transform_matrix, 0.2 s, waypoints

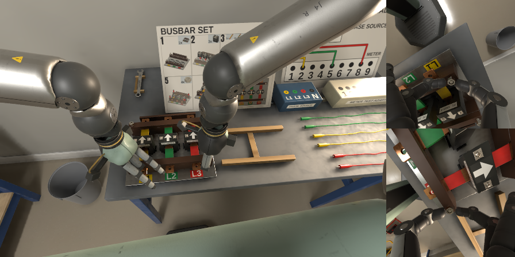R 367 -99 67, 0 1 -100, 90 -44 0, 16, tips 0 -18 129, 23 103 129, 0 16 131, -23 102 129. L 378 141 67, 1 1 -100, 60 80 1, 16, tips 0 18 129, 23 -102 129, 0 -16 131, -23 -102 129. Base. Head -9 56. Camera 125 -11 591, 55 -9 -83, -16 -99 0
right matrix: 0.445 0.896 -0.001 0.367 0.896 -0.445 0.006 -0.099 0.005 -0.004 -1.000 0.067; gripper: 0.016; thumb: 0.000 -0.018 0.129; index: 0.023 0.103 0.129; middle: 0.000 0.016 0.131; ring: -0.023 0.102 0.129
left matrix: -0.799 0.602 0.007 0.378 0.602 0.799 0.005 0.141 -0.002 0.008 -1.000 0.067; gripper: 0.016; thumb: 0.000 0.018 0.129; index: 0.023 -0.102 0.129; middle: 0.000 -0.016 0.131; ring: -0.023 -0.102 0.129
base: 0.000 0.000 0.000
head: -0.156 0.976

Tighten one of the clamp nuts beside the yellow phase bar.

right matrix: 0.455 0.890 -0.004 0.368 0.890 -0.455 0.007 -0.099 0.005 -0.007 -1.000 0.067; gripper: 0.017; thumb: 0.000 -0.018 0.128; index: 0.023 0.102 0.129; middle: 0.000 0.016 0.130; ring: -0.023 0.102 0.130
left matrix: -0.796 0.605 0.008 0.378 0.605 0.796 0.006 0.141 -0.003 0.010 -1.000 0.067; gripper: 0.015; thumb: 0.000 0.018 0.128; middle: 0.000 -0.015 0.131; ring: -0.023 -0.102 0.130
head: -0.138 0.975
